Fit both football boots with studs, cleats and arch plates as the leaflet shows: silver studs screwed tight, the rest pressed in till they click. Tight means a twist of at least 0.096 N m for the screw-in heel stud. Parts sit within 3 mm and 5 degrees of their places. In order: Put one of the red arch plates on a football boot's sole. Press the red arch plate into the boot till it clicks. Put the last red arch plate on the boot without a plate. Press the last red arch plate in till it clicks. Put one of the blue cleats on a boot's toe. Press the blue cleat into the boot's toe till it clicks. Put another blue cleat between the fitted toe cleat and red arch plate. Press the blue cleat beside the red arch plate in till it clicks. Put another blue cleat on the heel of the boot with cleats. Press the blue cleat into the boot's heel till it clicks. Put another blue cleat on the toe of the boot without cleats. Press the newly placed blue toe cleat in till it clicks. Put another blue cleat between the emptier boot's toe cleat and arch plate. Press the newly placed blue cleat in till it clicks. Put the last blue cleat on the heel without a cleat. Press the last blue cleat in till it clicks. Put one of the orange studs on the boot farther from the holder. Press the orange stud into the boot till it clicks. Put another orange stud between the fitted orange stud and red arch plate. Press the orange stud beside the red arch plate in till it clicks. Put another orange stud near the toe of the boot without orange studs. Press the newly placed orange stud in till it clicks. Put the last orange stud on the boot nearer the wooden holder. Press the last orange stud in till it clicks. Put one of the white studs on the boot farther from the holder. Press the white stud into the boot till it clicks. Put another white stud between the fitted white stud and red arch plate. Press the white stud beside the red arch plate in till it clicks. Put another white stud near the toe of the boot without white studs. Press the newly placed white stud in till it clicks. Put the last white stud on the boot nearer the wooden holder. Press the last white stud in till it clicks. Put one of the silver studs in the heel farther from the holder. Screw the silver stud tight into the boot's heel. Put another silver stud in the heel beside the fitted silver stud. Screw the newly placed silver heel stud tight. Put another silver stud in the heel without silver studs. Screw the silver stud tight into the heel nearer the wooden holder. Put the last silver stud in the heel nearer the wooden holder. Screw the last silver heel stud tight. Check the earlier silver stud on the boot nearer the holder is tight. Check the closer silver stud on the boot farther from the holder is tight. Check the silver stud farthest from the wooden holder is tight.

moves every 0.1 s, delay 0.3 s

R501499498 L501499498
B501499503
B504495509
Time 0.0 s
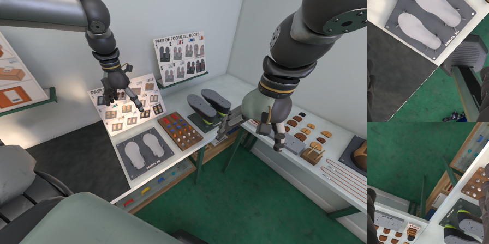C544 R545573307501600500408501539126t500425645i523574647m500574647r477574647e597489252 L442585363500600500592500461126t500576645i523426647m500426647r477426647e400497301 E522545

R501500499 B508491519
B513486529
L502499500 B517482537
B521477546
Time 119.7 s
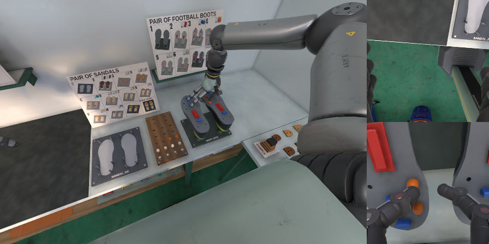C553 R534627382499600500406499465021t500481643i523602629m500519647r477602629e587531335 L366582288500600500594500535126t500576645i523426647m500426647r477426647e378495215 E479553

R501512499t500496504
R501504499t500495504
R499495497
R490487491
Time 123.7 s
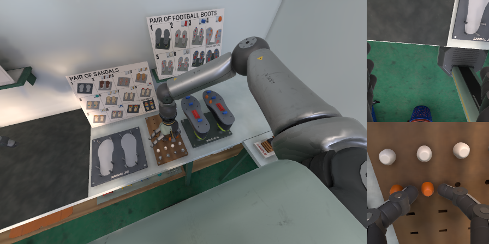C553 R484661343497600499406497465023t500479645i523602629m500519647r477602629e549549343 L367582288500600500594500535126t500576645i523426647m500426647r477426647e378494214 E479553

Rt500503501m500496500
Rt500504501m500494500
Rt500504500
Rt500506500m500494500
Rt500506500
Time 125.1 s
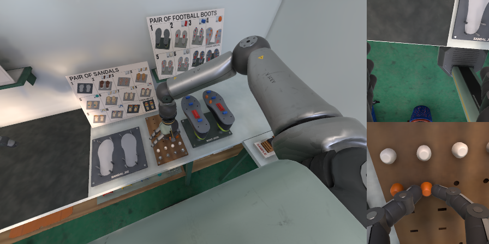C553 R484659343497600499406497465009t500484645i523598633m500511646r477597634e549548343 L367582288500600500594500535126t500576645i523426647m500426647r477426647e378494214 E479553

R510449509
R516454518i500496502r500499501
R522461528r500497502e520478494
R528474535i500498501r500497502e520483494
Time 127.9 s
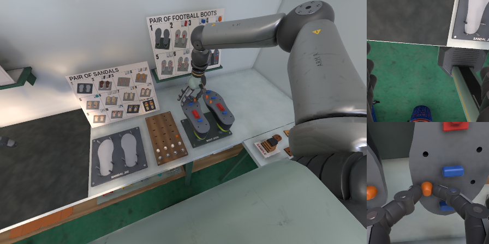C553 R518629386497600499406497465010t500484645i523579644m500512647r477582644e571531339 L367582288500600500594500535126t500576645i523426647m500426647r477426647e378494213 E479553

Rt500506497m500490496r500499501
Rt500502499m500497499r500500501
Rt500499500m500501500r500501500
hold
Rt500499500m500501500
Rt500499500
Rt500497500m500503500
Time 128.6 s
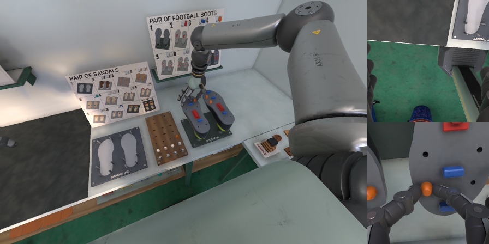C553 R518629386497600499406497465011t500484645i523579644m500512647r477581644e571531339 L367582288500600500594500535126t500576645i523426647m500426647r477426647e378494214 E479553

Rt500494500i500508496m500507500r500507496
Rt500495500i500513493r500511493
Rt500498500i500514492m500504500r500512492
R501498499i500513491r500512492
R500493498t500501500i500511492r500511492
R499488498i500509493r500508493
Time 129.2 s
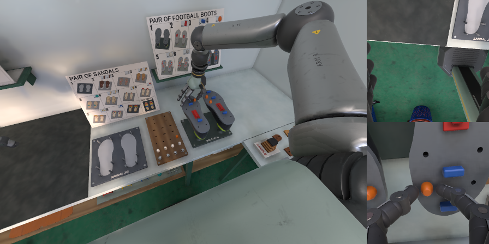C553 R518629386497600499406497465022t500479645i523585641m500519647r477587641e571531339 L367582288500600500594500535126t500576645i523426647m500426647r477426647e378494213 E479553

R493489496
R488493495r500502498
R490497495r500504496
R494500497i500501499r500504496
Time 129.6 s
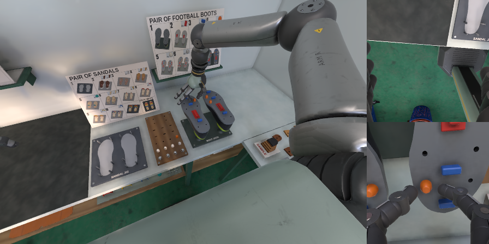C553 R517627386497600499406497465024t500479645i523600632m500520647r477600631e571530339 L367582287500600500594500535126t500576645i523426647m500426647r477426647e378494213 E479553

R498505498
R500509499r500504496
R502511499r500504496
R501515498
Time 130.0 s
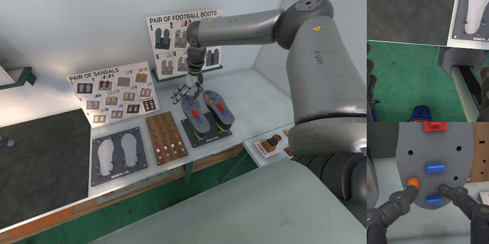C553 R513625384497600499406497465023t500479645i523602630m500520647r477599632e569529339 L367582288500600500594500535126t500576645i523426647m500426647r477426647e378494214 E479553

hold
R500514498t500497502r500504496
hold
Rt500497503
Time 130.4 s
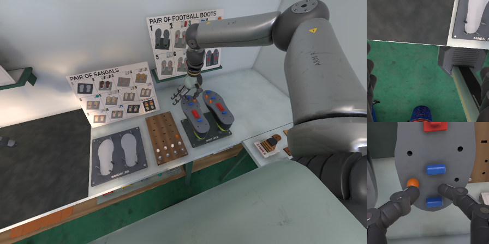C553 R513627385498600500406498465021t500481643i523602629m500520647r477598633e568530341 L366582288500600500594500535126t500576645i523426647m500426647r477426647e378495215 E479553

R501512498m500498500
R501504499t500496502m500498499
R500496496t500500501i500499501m500492497r500504497
R494487486t500506498i500495504m500486495r500501499e505491497
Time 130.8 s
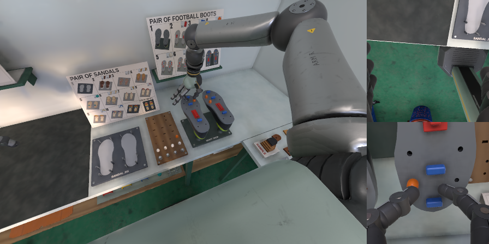C553 R513627386499600500406499465022t500481643i523602629m500520647r477598633e567530341 L366582288500600500594500535126t500576645i523426647m500426647r477426647e378495215 E479553

R488480473t500510497i500494505m500484494r500497503e505487496
R482483459i500494505m500489496r500493505e503490497
R478493451t500497502i500504497m500510504r500504496e499495499
R476502450
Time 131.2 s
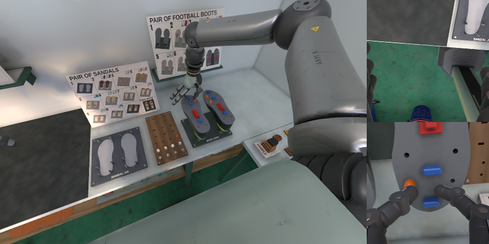C553 R512625383498600499406498465018t500479644i523602629m500515645r477599632e569528339 L366582288500600500594500535126t500576645i523426647m500426647r477426647e378494214 E479553

R476510453r500507494
R479522459
R483535465
R489545476
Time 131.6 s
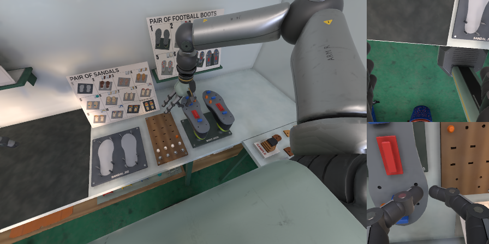C553 R503621366497600500406497465006t500485643i523600632m500509644r477597633e569526338 L367582288500600500594500535126t500576645i523426647m500426647r477426647e378495214 E479553

R495550486e485529507
R499547494e487526505
R500541498e491525504
R501530500e492519502
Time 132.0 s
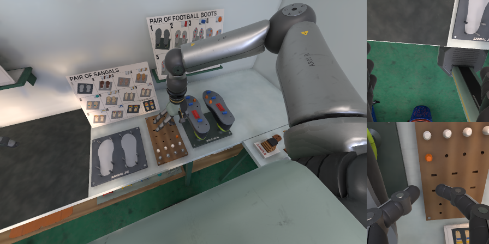C553 R494636348498600499406498465019t500481645i523603629m500517647r477602629e563534341 L367582288500600500594500535126t500576645i523426647m500426647r477426647e378494214 E479553

R502521499
R502510499
hold
hold
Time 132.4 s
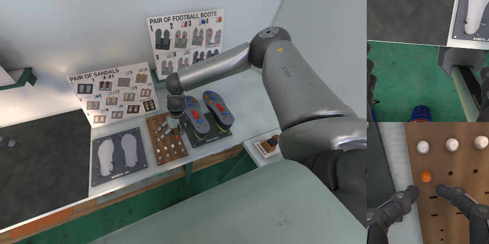C553 R493654347498600499406498465019t500481645i523603629m500517647r477602629e558544343 L367582288500600500594500535126t500576645i523426647m500426647r477426647e378495213 E479553

R501505500
R501511500
R501512500
R501510499
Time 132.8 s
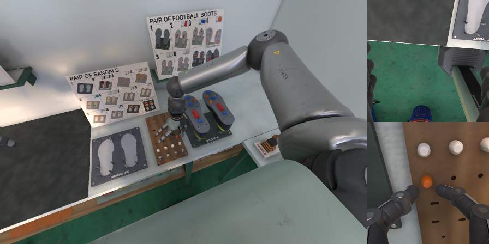C553 R493656347497600499406497465019t500481645i523603629m500517647r477602629e558545343 L367582288500600500594500535126t500576645i523426647m500426647r477426647e378494214 E479553

R501506499
hold
hold
hold
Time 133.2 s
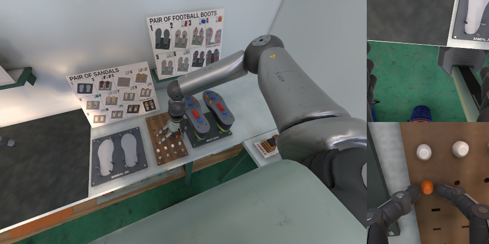C553 R493661347497600499406497465019t500481645i523603629m500517647r477602629e557549343 L367582288500600500594500535126t500576645i523426647m500426647r477426647e378494214 E479553

Rt500501500m500498500
Rt500504500m500495500
hold
Rt500504500m500495500
Rt500504500m500499500
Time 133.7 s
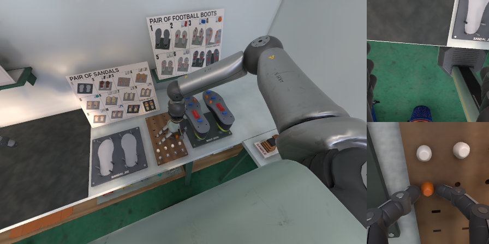C553 R493661347498600499406497465018t500481645i523603629m500517647r477602629e557549343 L367582288500600500594500535126t500576645i523426647m500426647r477426647e378494214 E479553

Rt500507498i500498501m500488495r500498502
Rt500514494i500495504m500477488r500495504
Rt500517492i500494505m500473485r500494505
R501499499t500513494i500494505m500480490r500494505
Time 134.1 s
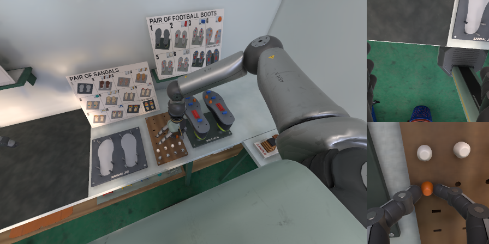C553 R493661347498600499406498465013t500484645i523603629m500514647r477602629e557549343 L367582288500600500594500535126t500576645i523426647m500426647r477426647e378494214 E479553

R501491499t500509496i500494505m500486494r500494505
R501480499t500508497i500494505m500488495r500493505
R501465499i500493505r500493504
R501454499t500507497m500489496r500493504e506472497
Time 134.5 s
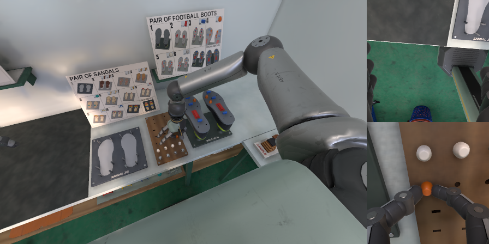C553 R493661347497600499406497465009t500485644i523597634m500511646r477597634e557549343 L367582288500600500594500535126t500576645i523426647m500426647r477426647e378494214 E479553

R503449501t500508497i500497502m500488495r500493504e506467495
R505448504i500497502r500494504
R512450510m500487495r500494503
R519454518i500499500r500497502
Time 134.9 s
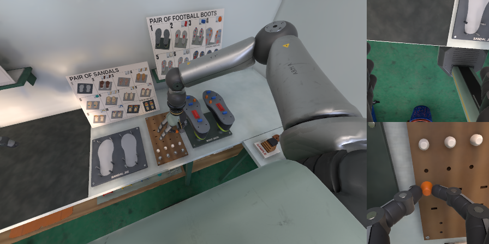C553 R493648347497600499406497465010t500485644i523590639m500512646r477589639e560540342 L367582288500600500594500535126t500576645i523426647m500426647r477426647e378494213 E479553

R527467527i500501499r500499500
R533479534r500503499
R537490538i500499500r500503498e519495494
R536499537r500502499
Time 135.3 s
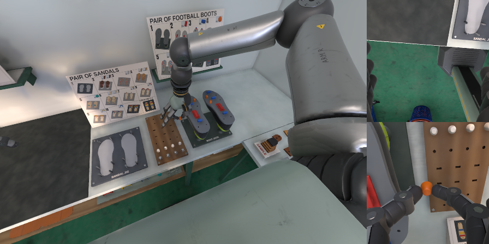C553 R498626352497600499406497465010t500485644i523587641m500512646r477582643e568528339 L367582288500600500594500535126t500576645i523426647m500426647r477426647e378494214 E479553

R532504534t500506498i500496502m500491497r500498501
R527508527i500494503r500496502
R518511517i500493503r500495503
R510512508i500494503r500495502
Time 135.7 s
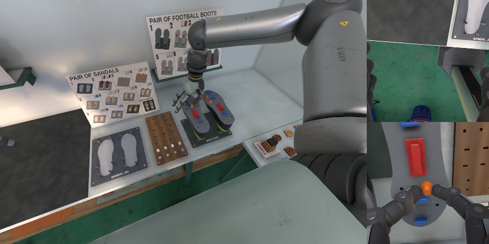C553 R514621369497600499406496465010t500485644i523586641m500512646r477585642e578526336 L366582288500600500594500535126t500576645i523426647m500426647r477426647e378494214 E479553

R504507503
hold
Rm500491497
Rt500505498r500501500
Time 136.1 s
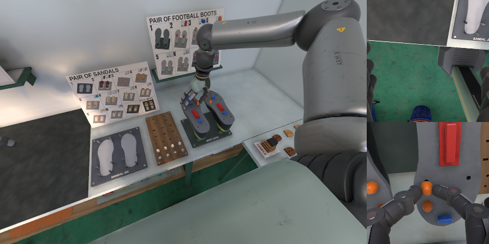C553 R521626376497600498406497465010t500484645i523579644m500512647r477579645e580529336 L366582288500600500594500535126t500576645i523426647m500426647r477426647e378494213 E479553

Ri500501500m500492497
Ri500501499r500501500
hold
R500500498i500502499r500502499
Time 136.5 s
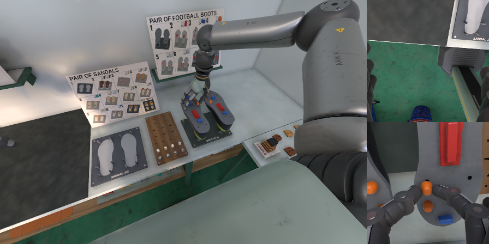C553 R521626376497600499406497465010t500484645i523578645m500512647r477578645e580529336 L367582288500600500594500535126t500576645i523426647m500426647r477426647e378494214 E479553

hold
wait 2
R500501499
R500503500500501500500
R500504500
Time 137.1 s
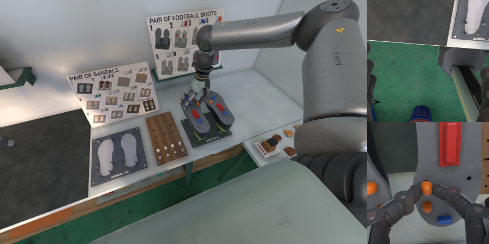C553 R521626376497600499406497465010t500484645i523581644m500512647r477581644e580529336 L367582288500600500594500535126t500576645i523426647m500426647r477426647e378494214 E479553

R501505499
R501504499
R501503499i500501499r500501499
hold
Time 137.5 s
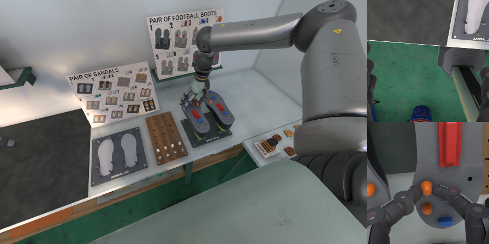C553 R521627376497600499406497466010t500484645i523581644m500512647r477581644e580530337 L367582288500600500594500535126t500576645i523426647m500426647r477426647e378494214 E479553

R501500499
hold
hold
Rt500503499m500496498
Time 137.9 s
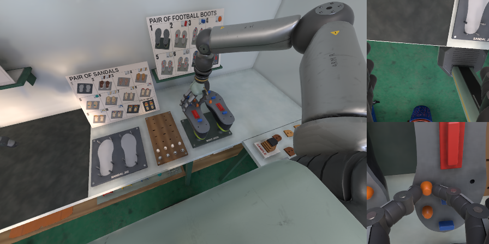C553 R521629376497600499406497466010t500484645i523582643m500512647r477582643e580531337 L367582288500600500594500535126t500576645i523426647m500426647r477426647e378494214 E479553

Rt500501500m500499500
Rt500499500m500501500
Rt500499500
Rt500499500m500501500
Rt500498500m500501500
Rt500495500i500501500m500505500r500501500
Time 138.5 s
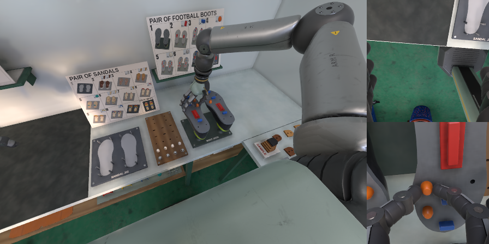C553 R521629376497600499406497466013t500483645i523582643m500513647r477582643e580531337 L367582288500600500594500535126t500576645i523426647m500426647r477426647e378494214 E479553

Ri500510495m500506500r500510494
Rt500497500i500512493r500513492
Rt500499500i500513491r500513491
Ri500511492r500510493
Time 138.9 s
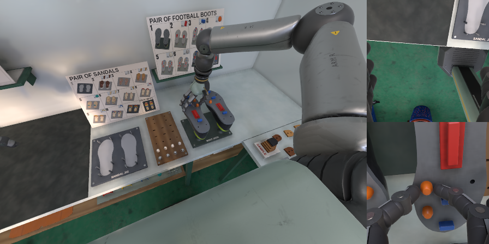C553 R521629376497600499406497466016t500481645i523582643m500515647r477582643e580531337 L367582288500600500594500535126t500576645i523426647m500426647r477426647e378494214 E479553

Ri500509493m500500499r500507495
R500497499
R500491499i500502498r500504497
R496489497i500502498r500503497
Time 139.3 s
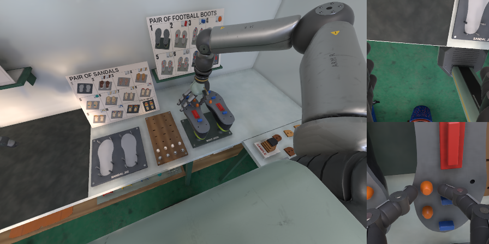C553 R521629376497600499406497466024t500478645i523597634m500520647r477596634e580531337 L367582288500600500594500535126t500576645i523426647m500426647r477426647e378494214 E479553

R490490495
R489495494
R492498495e490497502
R496503497r500500501
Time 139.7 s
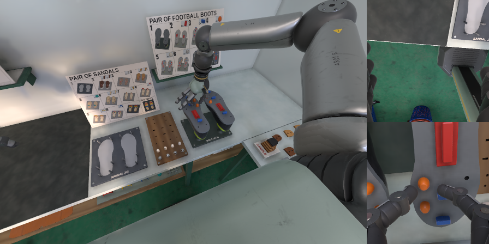C553 R519626375497600499406497466023t500478645i523600631m500519646r477601630e579530337 L366582288500600500594500535126t500576645i523426647m500426647r477426647e378494214 E479553

R499507498
R501510499r500500501
R501514499
R501515499t500500501
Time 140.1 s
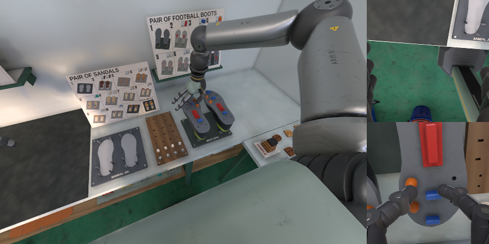C553 R516626374497600499406497466023t500478645i523601631m500519646r477603629e577529337 L367582288500600500594500535126t500576645i523426647m500426647r477426647e378494214 E479553

Rr500501499
Rt500499502
hold
Rt500498503
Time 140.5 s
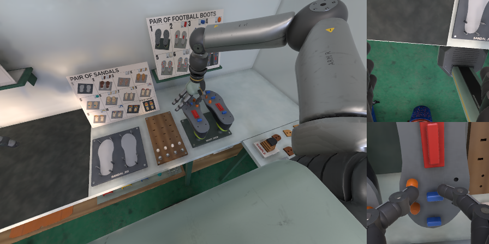C553 R516627375498600500406499466022t500480643i523601631m500519646r477601631e575530339 L366582288500600500594500535126t500576645i523426647m500426647r477426647e378495215 E479553

R500509498
R500500498
R495491493t500498503
R487483483
R477481471t500501500
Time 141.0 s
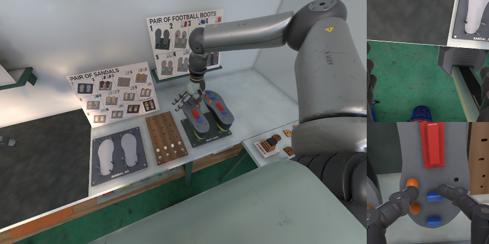C553 R516627375499600500406499466022t500480644i523601631m500519646r477601631e575529339 L366582288500600500594500535126t500576645i523426647m500426647r477426647e378495215 E479553

R468488462t500501499e482492502
R463495459e476493503
R462499460t500501499
R462500461
